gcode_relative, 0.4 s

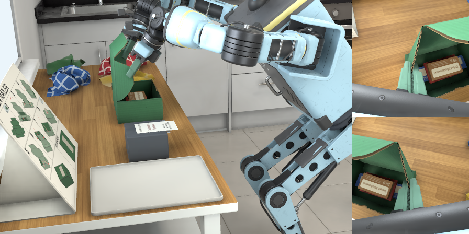R 620 -143 173, 53 27 -81, 45 -89 0, 2. L 621 134 172, 52 -27 -81, -46 -89 -1, 2. Base. Camera 742 1733 570, -15 -93 -33, -98 17 -5

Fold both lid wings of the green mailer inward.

T1 G91 G1 X-16.4 Y25.3 Z-9.1 A3.7 B-6.1 C-27.3 S1.3
T2 G91 G1 X-16.7 Y-25.5 Z-8.6 A-3.7 B-6.4 C27.5 S0.3
